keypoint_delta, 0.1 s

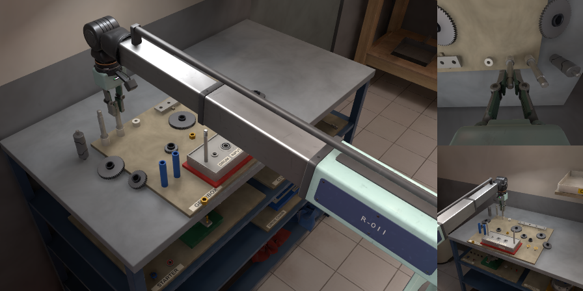R -280 718 969, 0 100 0, -66 0 -75, 14. Base. Camera 826, 1 66 75, 100 -1 0

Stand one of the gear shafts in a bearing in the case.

R500498500495499495505499505 B500500500
